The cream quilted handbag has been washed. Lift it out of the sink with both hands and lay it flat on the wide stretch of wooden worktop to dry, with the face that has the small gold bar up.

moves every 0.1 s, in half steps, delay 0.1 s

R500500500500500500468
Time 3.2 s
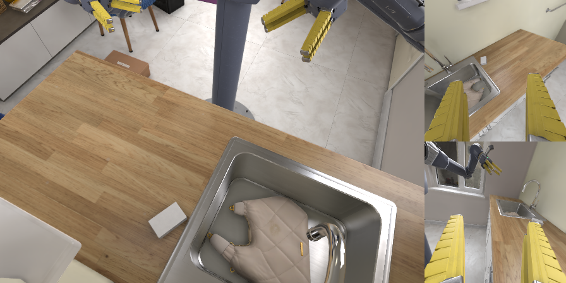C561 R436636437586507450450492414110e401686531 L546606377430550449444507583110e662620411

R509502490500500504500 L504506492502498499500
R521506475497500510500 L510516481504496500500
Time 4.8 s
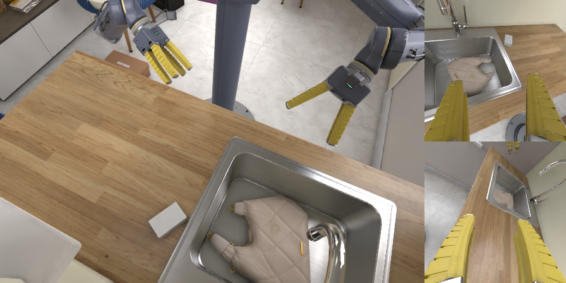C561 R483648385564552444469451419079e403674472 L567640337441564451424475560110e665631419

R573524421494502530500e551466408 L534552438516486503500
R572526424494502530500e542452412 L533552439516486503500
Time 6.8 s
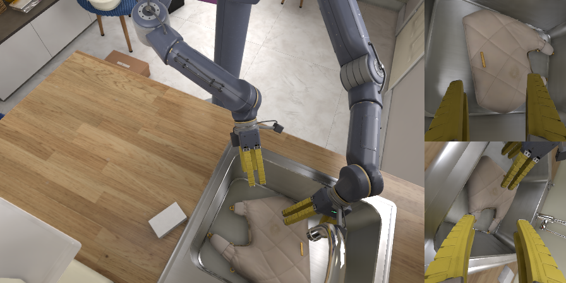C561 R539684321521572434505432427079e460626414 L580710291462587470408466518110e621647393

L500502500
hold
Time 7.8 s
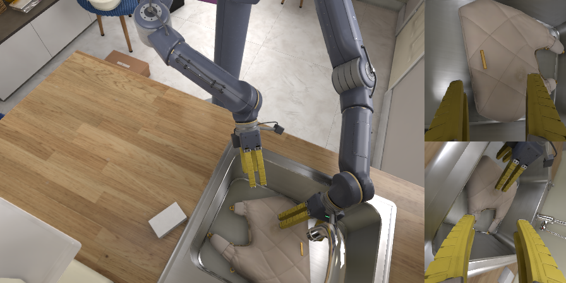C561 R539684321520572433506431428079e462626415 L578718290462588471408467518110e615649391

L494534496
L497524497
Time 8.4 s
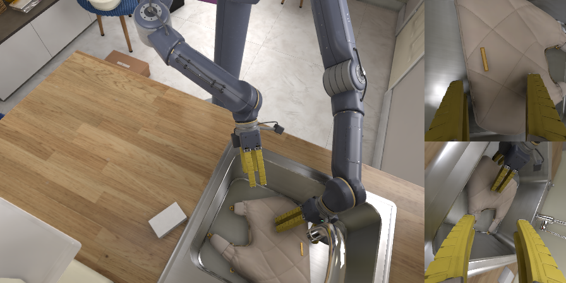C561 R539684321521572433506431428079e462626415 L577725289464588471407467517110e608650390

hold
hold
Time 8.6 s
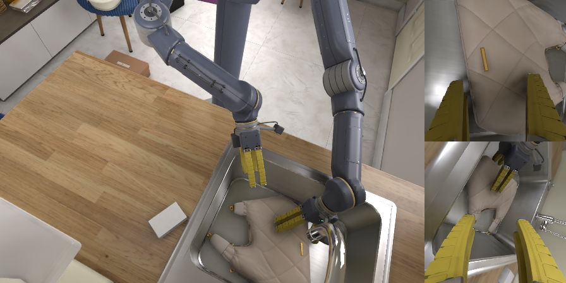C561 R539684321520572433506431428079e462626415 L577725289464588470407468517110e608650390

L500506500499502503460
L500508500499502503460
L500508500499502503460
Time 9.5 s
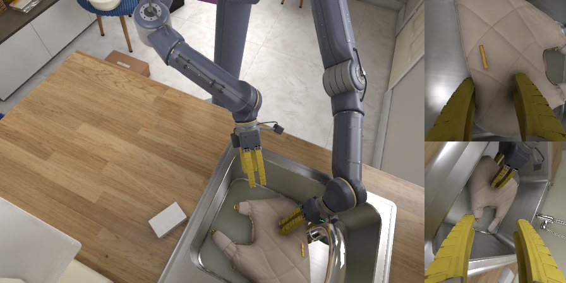C561 R539684321520572433506431428079e461626415 L577725289462587470408466518080e608650390

L504516500499500498490
L505514502499500498490
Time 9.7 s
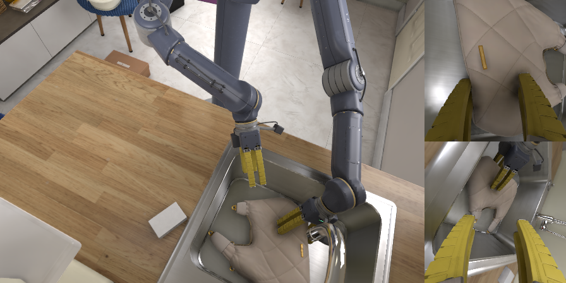C561 R539684321521572433506431428079e462626415 L577725289462588470408466518085e607650389

L501514502499500498490
L501514502500500500490
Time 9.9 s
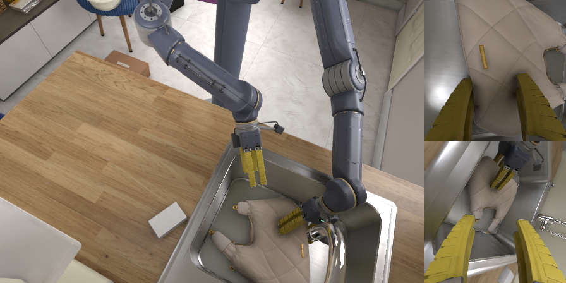C561 R539684321521572433506431428079e462626415 L577725289462588470408466518082e607650390

L501514502500500500490
L501514502501500497490
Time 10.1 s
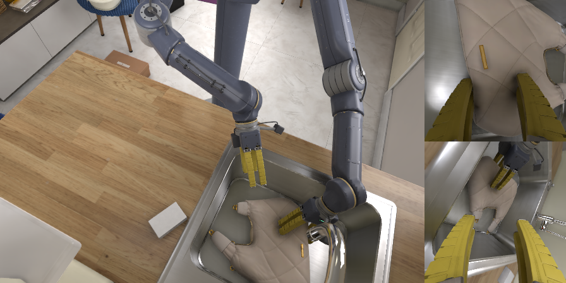C561 R539684321521572433506431428079e462626415 L577725289462587470408466518082e607650390

L501512504
L498504507505496502490
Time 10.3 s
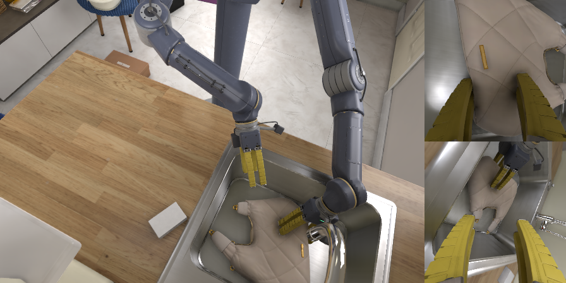C561 R539684321521572433506431428079e462626415 L577725289462588470408466518079e607650389

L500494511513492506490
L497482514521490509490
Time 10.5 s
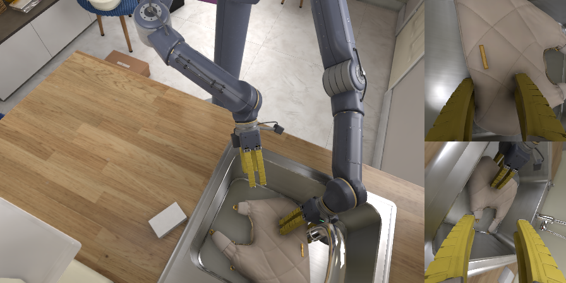C561 R539684321520572433506431428079e461626415 L577724290461588471408465516075e608650389

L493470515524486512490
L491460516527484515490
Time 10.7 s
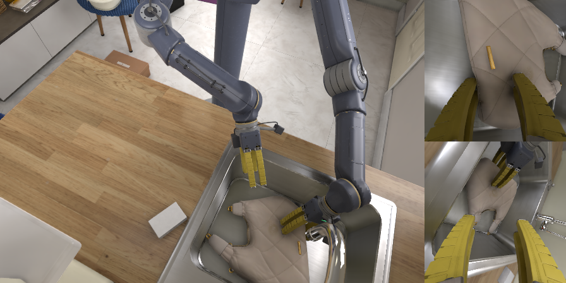C561 R539684321521572433506431428079e462626415 L577723291459588476409460510068e607648388

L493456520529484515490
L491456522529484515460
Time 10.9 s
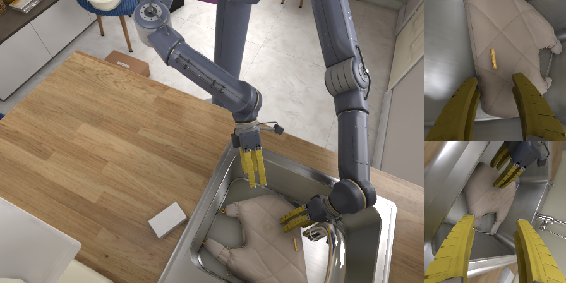C561 R539684321520572433506431428079e461626415 L576718293455587482411454500067e607645387

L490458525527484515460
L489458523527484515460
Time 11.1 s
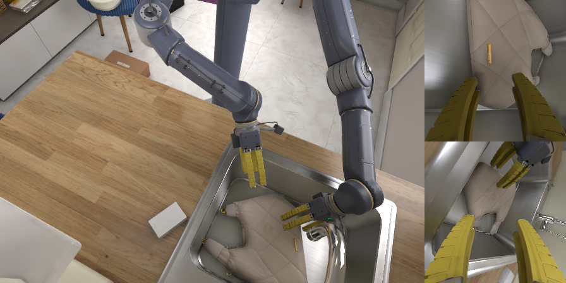C561 R539684321521572433506431428079e462626415 L575714295451587488414450490067e607643386

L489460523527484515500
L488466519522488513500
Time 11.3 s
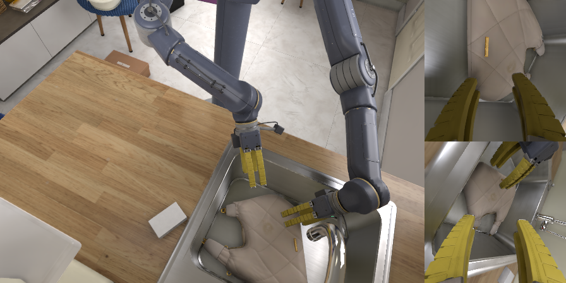C561 R539684321521572433506431428079e462626415 L574709298447584494418447479067e609641386

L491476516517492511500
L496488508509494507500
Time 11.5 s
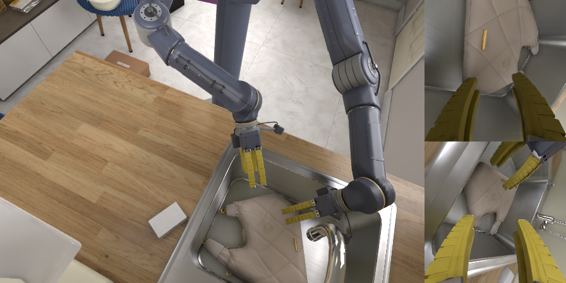C561 R539684321521572433506431428079e462626415 L572705300442582499423445469067e610640386

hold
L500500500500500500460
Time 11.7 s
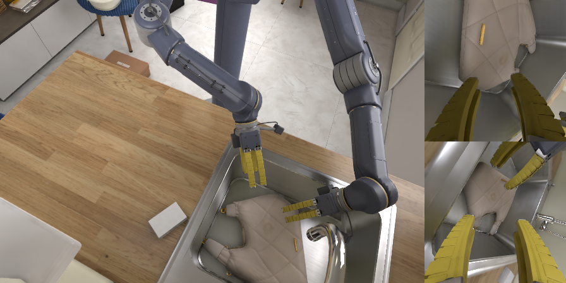C561 R539684321521572433506431428079e462626415 L572704301440580500424444466052e611640386

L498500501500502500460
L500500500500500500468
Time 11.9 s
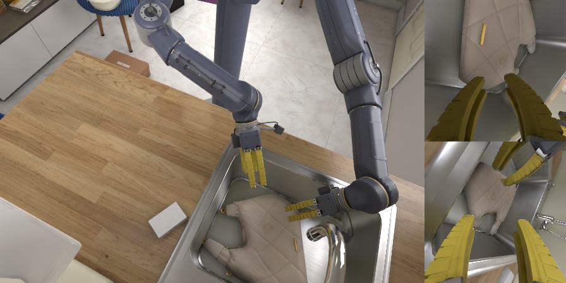C561 R539684321521572433506431428079e462626415 L572704301440580500424444466029e611640386

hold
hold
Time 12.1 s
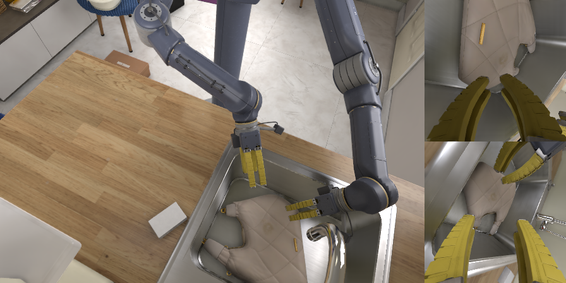C561 R539684321521572433506431428079e462626415 L572704301440580500424444466015e611640386

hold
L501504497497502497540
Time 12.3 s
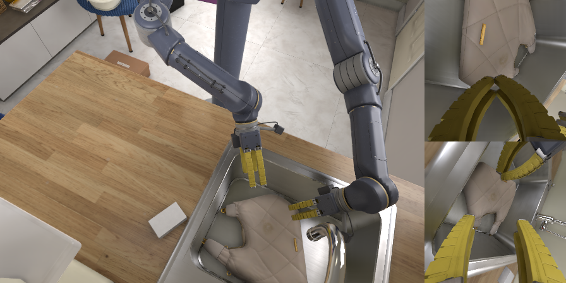C561 R539684321521572433506431428079e462626415 L572704301440580500424444466000e611640386

L500508494491506493540
L501510491485510489540
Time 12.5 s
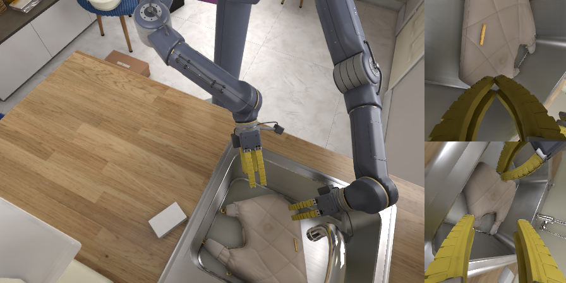C561 R539684321521572433506431428079e462626415 L572704300442581499423444468000e611640386

L502514489482510487540
L502514489482510485540
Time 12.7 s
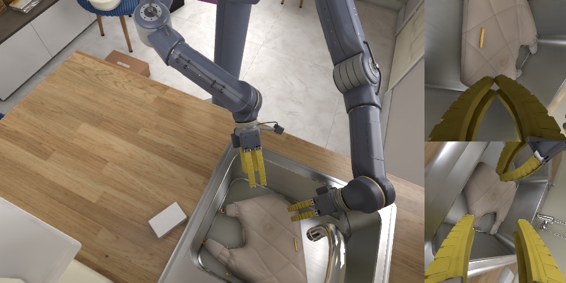C561 R539684321521572433506431428079e462626415 L572705299445584496419446475012e612641386

L500514489482512485540
L500514487482512485540
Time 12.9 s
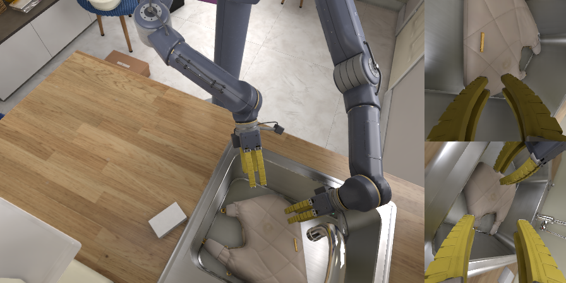C561 R539684321521572433506431428079e462626415 L572707298449586493417449480032e612642387

L500516487482512485540
L500516487482512485540
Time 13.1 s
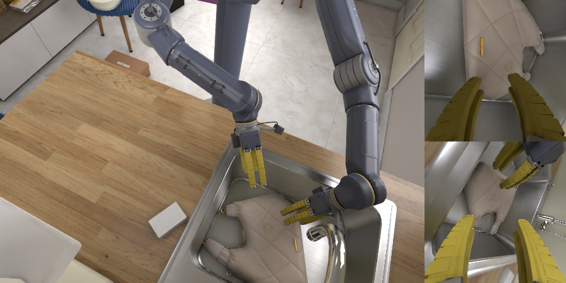C561 R539684321521572433506431428079e462626415 L573708297453588490413452487059e613643387

L502516489482512485537
L502516489482510485500
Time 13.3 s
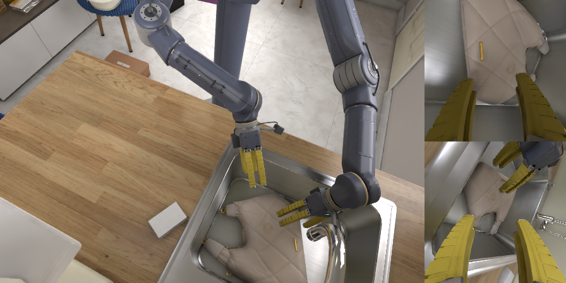C561 R539684321521572433506431428079e462626415 L572710296458589486410456494086e613643388

L500518489482510487500
L498528490486508492500
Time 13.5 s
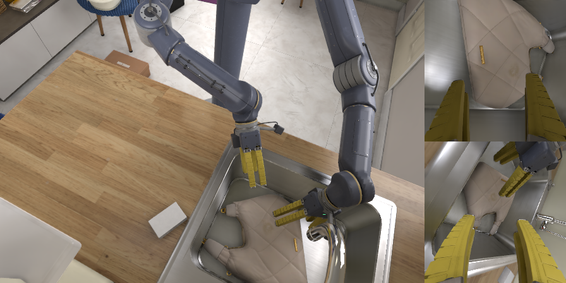C561 R539684321521572433506431428079e462626415 L573712294463591480407463502110e614645389

L497538493492504495500
L495544493
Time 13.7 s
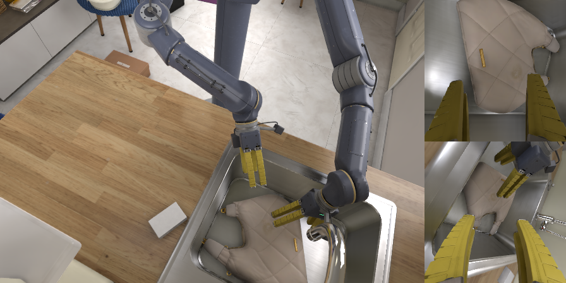C561 R539684321520572433506431428079e462626415 L573716293464591478407465507110e612647389

L494546496
L494540496
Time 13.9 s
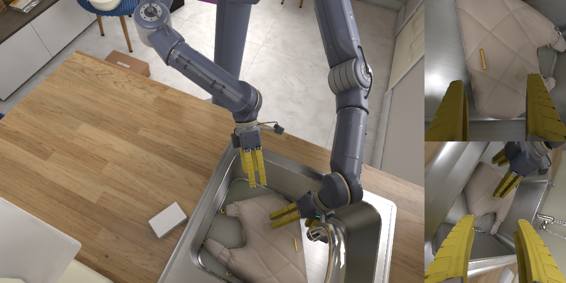C561 R539684321520572433506431428079e462626415 L572721293465591477406466507110e608648389

L497530497
L497516499
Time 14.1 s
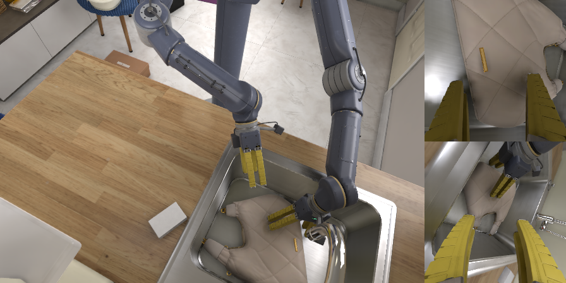C561 R539684321520572433506431428079e462626415 L571725292465591477406466507110e605649388

hold
hold
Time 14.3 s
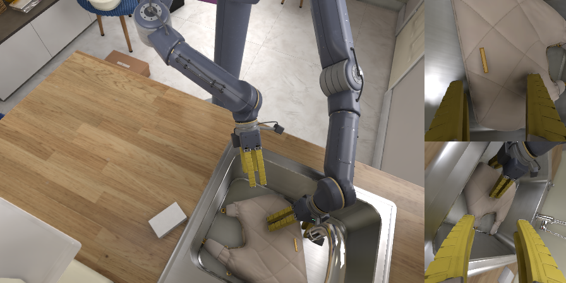C561 R539684321521572433506431428079e462626415 L571725292466591477406467506110e604648388

L500508500499502503500
hold
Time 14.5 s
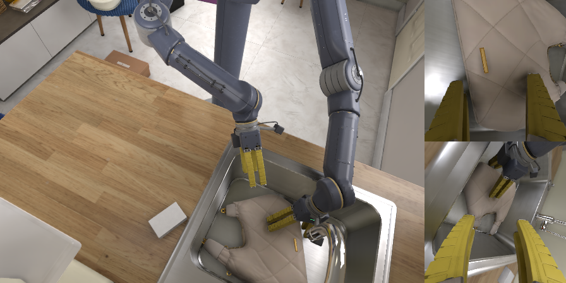C561 R539684321521572433506431428079e462626415 L571725292467591477406467506110e604648388

L500508500499502503460
L500510500499502503460
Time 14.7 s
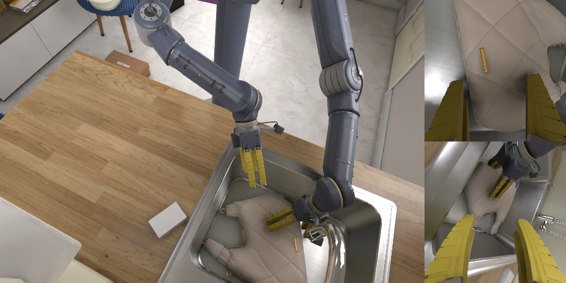C561 R539684321521572433506431428079e462626415 L571725292467592477406468506110e604648388

L500510500500502504460
hold
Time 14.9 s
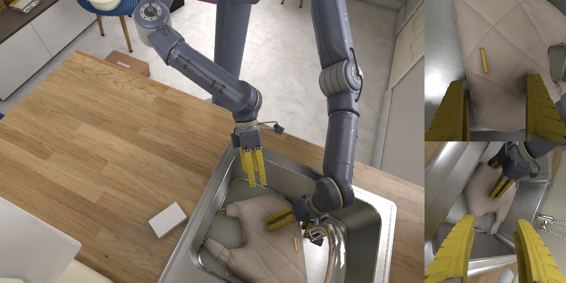C561 R539684321521572433506431428079e462626415 L571725292467592477405468506109e604648388

L496510501498502505460
L492510501498502505460
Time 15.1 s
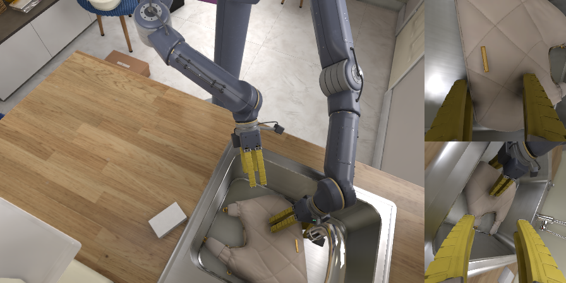C561 R539684321521572433506431428079e462626415 L572725292467592477406468506095e604648388

L494512502499502503490
L501512502500502500490
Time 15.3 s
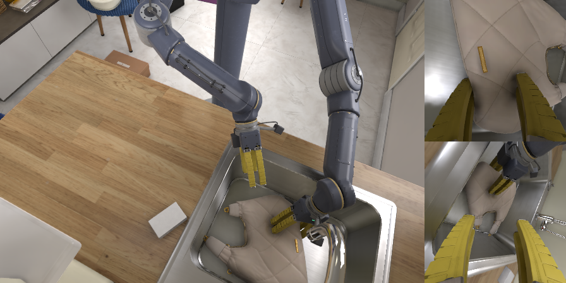C561 R538684321520572433505431428079e461626415 L571725292465591476406466507071e604648388

L501514504500500500490
L499512503500500500490
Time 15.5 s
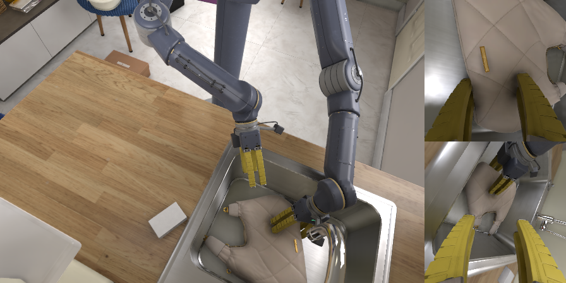C561 R539684321521572433506431428079e461626415 L571725292465591477406466507083e604648388

L499512503499500498490
L499512503499500498490
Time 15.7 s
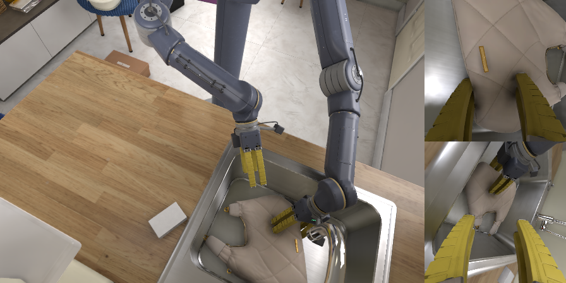C561 R539684321521572433506431428079e462626415 L571725292464590477407465507075e604649388

L501514504501500497490
L501514502501500497490
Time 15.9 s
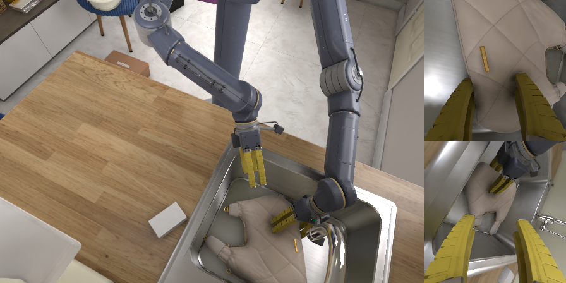C561 R539684321521572433506431428079e462626415 L571725292464590476407465507078e605649388

L499512503499500498490
L501512502499500498490
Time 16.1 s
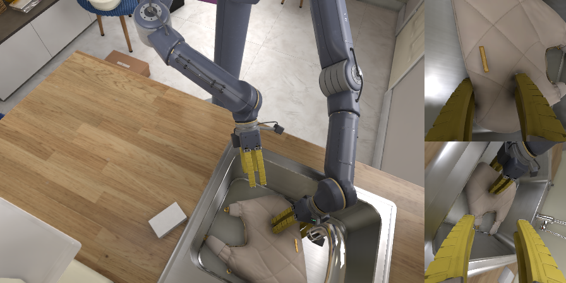C561 R539684321521572433506431428079e462626415 L571725292464590476407465507070e604649388

L501514502500500496490
L501514502500500496490
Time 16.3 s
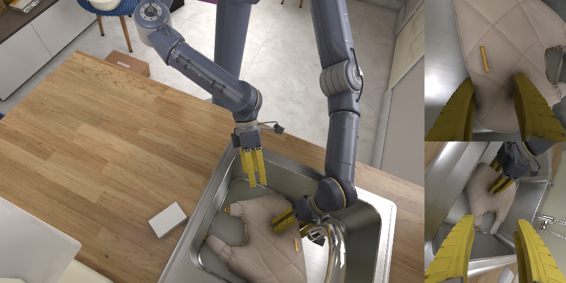C561 R539684321521572433506431428079e462626415 L571725292464590476407465507074e604649388

L501512502500502496490
L501512502501500497490
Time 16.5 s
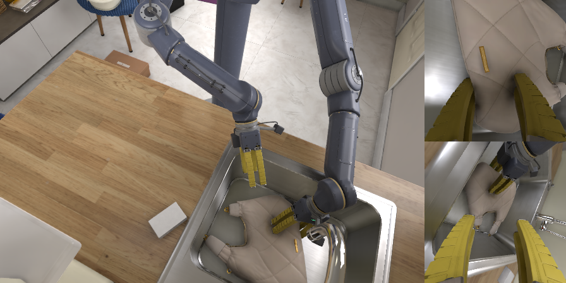C561 R539684321521572433506431428079e462626415 L571725292464590476407465507071e604649388

L501512502501500497490
L501514504499500496490
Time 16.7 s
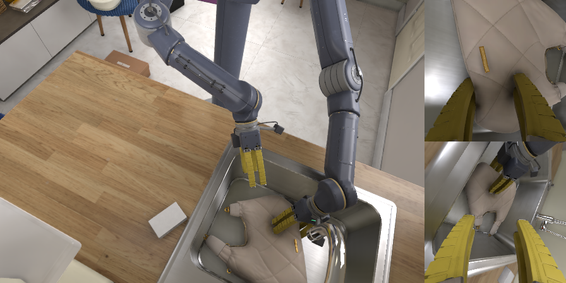C561 R539684321521572433506431428079e462626415 L571725292464590477407464507071e604648388

L501514502499500496490
hold
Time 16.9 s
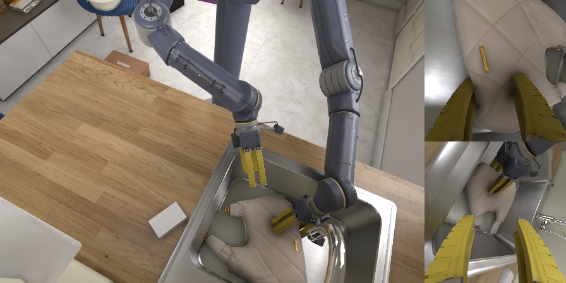C561 R539684321521572433506431428079e462626415 L571725292464590476407465507071e604649388

L501514502500500496490
L501514504500500496490
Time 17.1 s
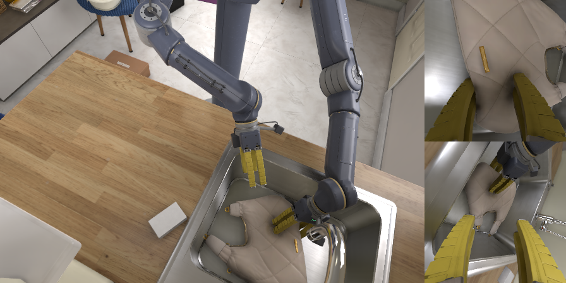C561 R539684321521572433506431428079e462626415 L571725292464590476407464507068e604649388

L501514504500500496490
L501514502500500496490
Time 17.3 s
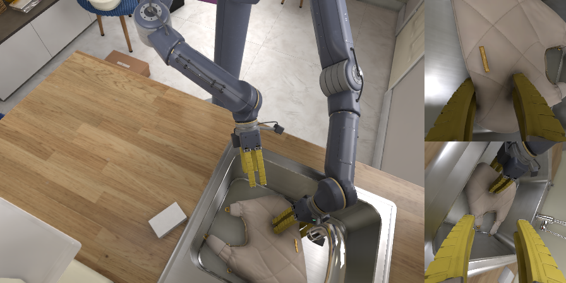C561 R539684321521572433506431428079e462626415 L571725292464590476407465507067e605649388

L501514502500500496490
L501514502501500497490
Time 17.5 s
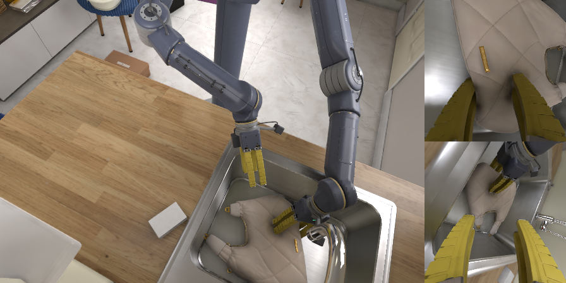C561 R539684321521572433506431428079e462626415 L571725292464590476407465507066e604649388

L501510504501500497490
L500508504
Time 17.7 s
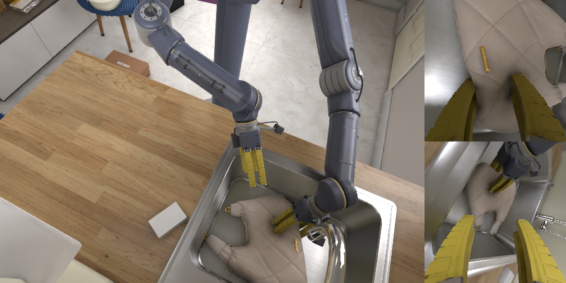C561 R539684321521572433506431428079e462626415 L571725292464590476407464507065e604648388

L499508503500502496490
L499508503500502496490
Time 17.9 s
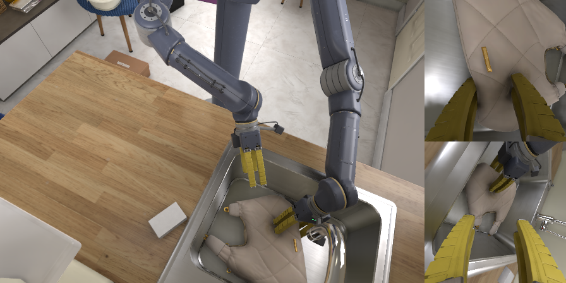C561 R539684321521572433506431428079e462626415 L571724292464590477407465507061e605648388

L499510503499500498490
L499510503499500498490
